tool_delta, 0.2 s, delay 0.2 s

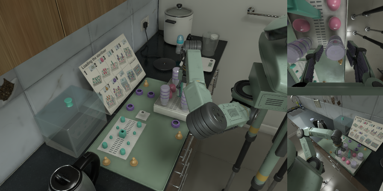R 190 693 841, 0 100 0, 88 0 -48, 64. Base. Camera 1701, -1 64 77, 100 2 0

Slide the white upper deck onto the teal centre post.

R498498456500500500500 B500500500
